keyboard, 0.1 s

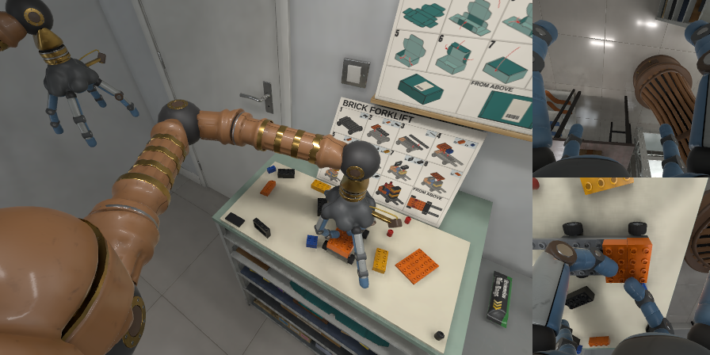R 156 670 412, 0 100 0, -99 0 -14, 19, tips 0 -20 163, 146 0 157, 0 19 163, -145 0 159. L -550 413 689, 0 100 0, 96 0 29, 195, tips 0 110 179, 110 0 179, 0 -110 179, -110 0 179. Base. Camera 748, -6 71 70, 100 9 0

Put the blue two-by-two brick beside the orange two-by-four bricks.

R> r4 x1 ring -1 0 -1
